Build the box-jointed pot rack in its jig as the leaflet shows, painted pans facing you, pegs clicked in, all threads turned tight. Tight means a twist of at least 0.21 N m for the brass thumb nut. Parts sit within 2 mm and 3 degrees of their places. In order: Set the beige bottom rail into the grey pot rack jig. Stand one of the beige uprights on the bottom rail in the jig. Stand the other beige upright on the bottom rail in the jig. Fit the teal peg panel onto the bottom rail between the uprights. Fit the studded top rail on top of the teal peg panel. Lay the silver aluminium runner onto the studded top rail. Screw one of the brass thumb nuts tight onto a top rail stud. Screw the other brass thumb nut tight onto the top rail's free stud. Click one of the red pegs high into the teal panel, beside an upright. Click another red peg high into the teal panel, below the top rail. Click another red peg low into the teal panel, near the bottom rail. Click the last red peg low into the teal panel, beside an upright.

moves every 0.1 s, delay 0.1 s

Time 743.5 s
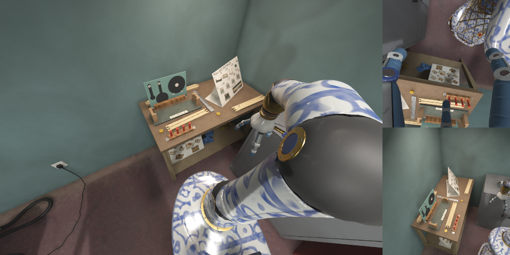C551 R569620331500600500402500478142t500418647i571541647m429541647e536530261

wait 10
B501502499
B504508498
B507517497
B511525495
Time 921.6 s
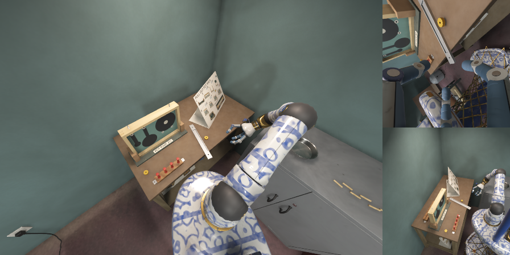C551 R565673366426566493553553433064t500460646i534520646m465520647e585574319

hold
hold
hold
hold
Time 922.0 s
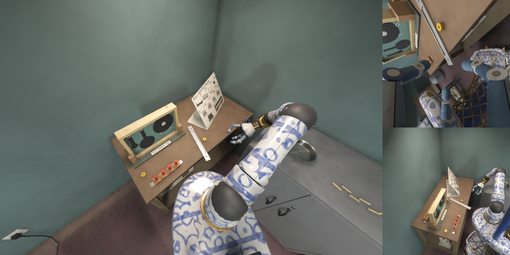C551 R565673367426566494553553433064t500460646i534520646m465520647e584574318

hold
hold
R489504503503494496500
R477508507507487491500
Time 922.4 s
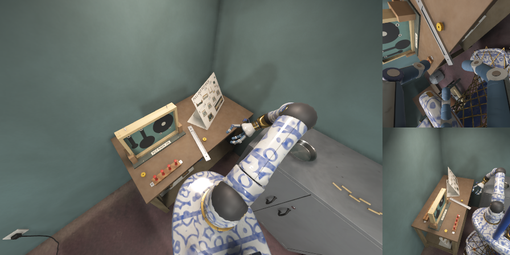C551 R565673367426566494553553433064t500460646i534520646m465520647e584574318

R468511509509482487500
R464513509510480486500
R463514510511479485500
R463514510511479485500
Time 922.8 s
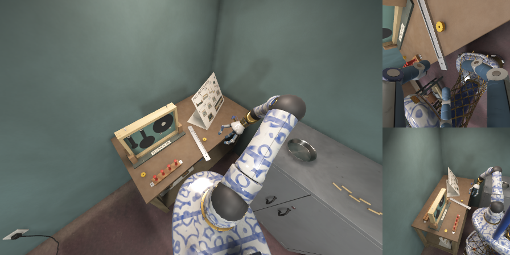C551 R553678370441579486576549456064t500460646i534520646m465520647e574569324

R462514510511479485500
R462513510512479485500
R462513509511479485500
R462514509511479485500
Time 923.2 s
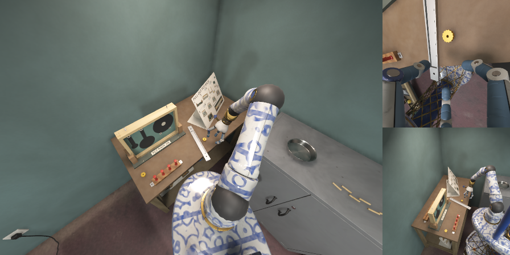C551 R537685374465593485594534492064t500460646i534520646m465520647e557565330

R462515509511479485500
R464514509511480486500
R469511507510483488500
R477508505508487490500
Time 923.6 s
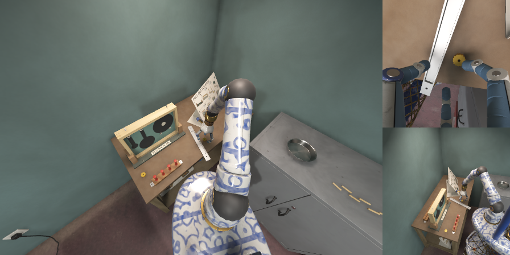C551 R521692379490599494596511527064t500460646i534520646m465520647e536563334

R487505503504493494500
hold
hold
hold
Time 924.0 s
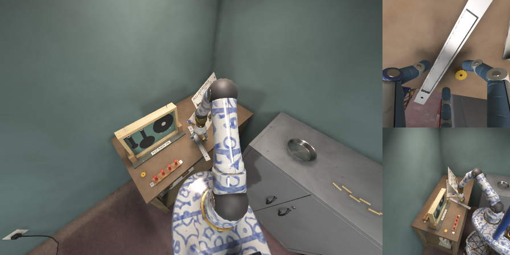C551 R514694380500600500592500539064t500460646i534520646m465520647e525564335

R500513499500499500500
R500526500500498500500
R500526501
R500519500e501514509
